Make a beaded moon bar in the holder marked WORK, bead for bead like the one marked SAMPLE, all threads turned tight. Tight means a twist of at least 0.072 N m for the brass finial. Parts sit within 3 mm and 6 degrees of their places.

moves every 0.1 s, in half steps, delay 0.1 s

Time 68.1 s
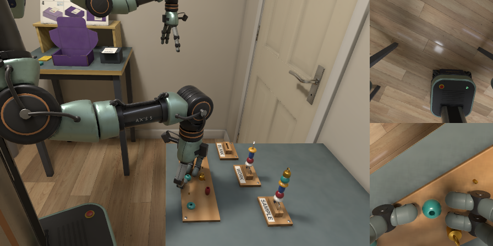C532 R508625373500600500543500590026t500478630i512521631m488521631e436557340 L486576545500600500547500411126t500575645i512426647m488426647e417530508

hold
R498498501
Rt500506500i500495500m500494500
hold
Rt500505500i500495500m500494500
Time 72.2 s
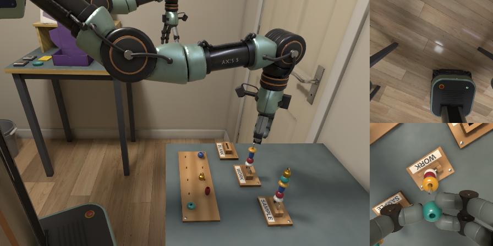C532 R553592381500600500543500590009t500485629i512511630m488510631e474537365 L486576545500600500547500412126t500575645i512426647m488426647e417530508

R487504500
R488504502
R490506501
R494506502
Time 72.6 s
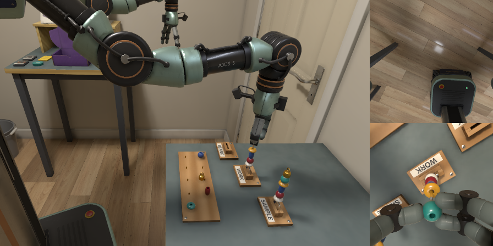C532 R551594381500600500543500590009t500485629i512511630m488510631e473539364 L486576545500600500547500412126t500575645i512426647m488426647e417530508

R496504501
R498506501
R497508499
R497508499
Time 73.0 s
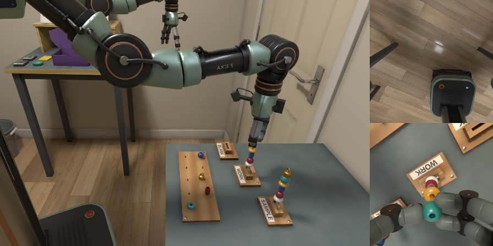C532 R551596381500600500543500590009t500485629i512511630m488510631e472539364 L486576545500600500547500412126t500575645i512426647m488426647e417530508

R496508499
R496510501
R496510501
R496508501
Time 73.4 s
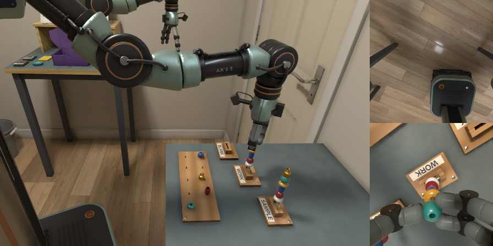C532 R551599381500600500543500590009t500485629i512511630m488510631e472540364 L486576545500600500547500412126t500575645i512426647m488426647e417530508

R496508501
R496508501m500496498
R498506501502500499500t500502499i500498499m500498499
Rt500499500i500501500m500501500
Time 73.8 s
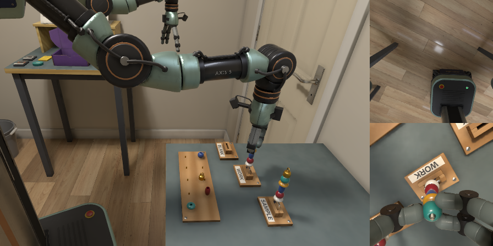C532 R551601381500600500543500590009t500485629i512511630m488510631e472540365 L486576545500600500547500412126t500575645i512426647m488426647e417530508

Rt500498500i500502500m500502500
R496496499t500497500i500503500m500503500
hold
Ri500502500
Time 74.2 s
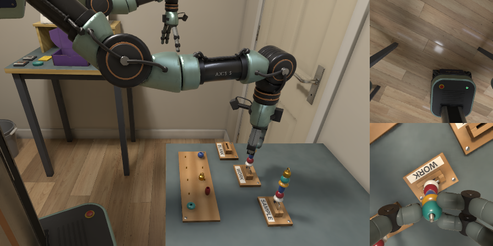C532 R551601381500600501543499590013t500483629i512513630m488512631e472540365 L486576545500600500547500412126t500575645i512426647m488426647e417530508

Rt500501500i500502500m500503500
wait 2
R496494499
R496482501t500497500i500503500m500503500
R496468499
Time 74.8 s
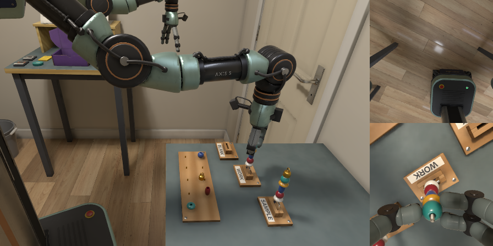C532 R551601381500600501543499590016t500483629i512516631m488516631e472540365 L486576545500600500547500412126t500575645i512426647m488426647e417530508

R491452499
R480448496500498500500
R453460489500492500500
R426486483498486501500
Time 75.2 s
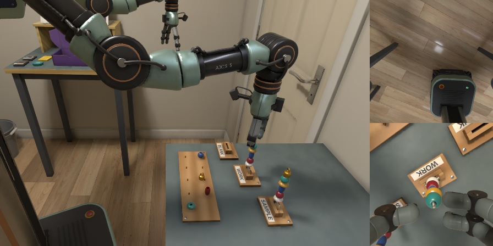C532 R549593381500600501542499591022t500480629i512519631m488519631e471540362 L486576545500600500547500412126t500575645i512426647m488426647e417530508

R408522480498480501500
R402552482500476500500
R411578483501476502500
R423588486501476502500
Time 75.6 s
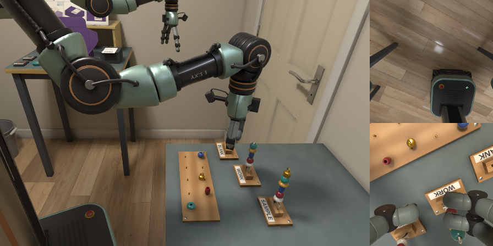C532 R533596377501600500530500595022t500480629i512519631m488519631e458549349 L486576545500600500547500412126t500575645i512426647m488426647e417530508

R438580490500480500500
R451562492500486500500
R465544494500490500500
R478526496500494500500
